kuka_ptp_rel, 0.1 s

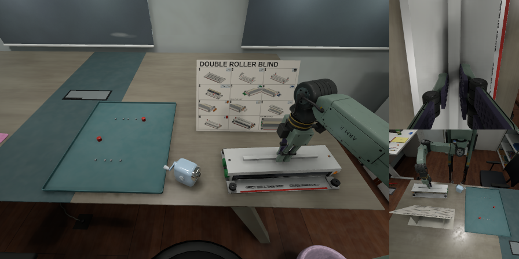R joints 86 96 -87 103 -84 92 103, 638 -284 838, 0 0 -100, -100 -8 0, 14. Torso joints 614. Base. Head 2 45. Camera 237 3 1346, 71 2 -70, 3 -100 0

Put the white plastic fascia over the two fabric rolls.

GRIP(0.3)
